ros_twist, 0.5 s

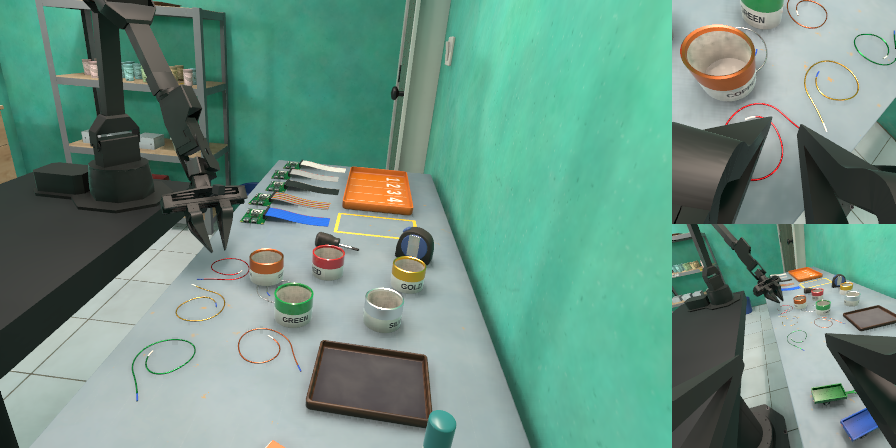R 307 -283 221, 15 95 -29, 99 -13 9, 66. L 367 245 52, 40 -53 -74, -80 -60 0, 22. Camera 624 -410 407, -6 91 -40, 99 10 7

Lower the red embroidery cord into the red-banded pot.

right_twist: {linear: {x: 0.000, y: 0.000, z: 0.000}, angular: {x: 0.00, y: 0.00, z: 0.00}}
right_gripper: {position: 0.066}
left_twist: {linear: {x: 0.016, y: -0.013, z: -0.012}, angular: {x: 0.01, y: 0.02, z: 0.04}}
left_gripper: {position: 0.019}
